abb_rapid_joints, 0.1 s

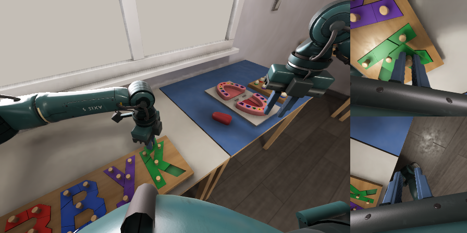R joints 86 78 -62 121 -78 111 77, 341 -346 237, 0 0 -100, -53 -85 0, 24. L joints 86 19 -93 101 -94 87 -33, 407 19 81, -1 1 -100, 90 -43 -1, 13. Torso joints 295. Base. Camera 110 -16 487, 71 -14 -69, -19 -98 0
T_ROB_R: MoveAbsJ [86.2,78.4,-62.0,121.5,-77.7,111.0,76.8], vmax, fine, tool0;
T_ROB_R: g_MoveTo 23.8;
T_ROB_L: MoveAbsJ [86.0,18.9,-92.8,101.1,-94.2,87.4,-33.2], vmax, fine, tool0;
T_ROB_L: g_MoveTo 12.7;
Set_torso [294.8];
Set_base [0.0,0.0,0.0];

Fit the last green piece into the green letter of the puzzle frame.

T_ROB_L: MoveAbsJ [86.1,15.0,-93.3,104.1,-94.4,87.0,-53.8], vmax, fine, tool0;
T_ROB_L: g_MoveTo 0.0;
Set_base [0.0,0.1,0.0];
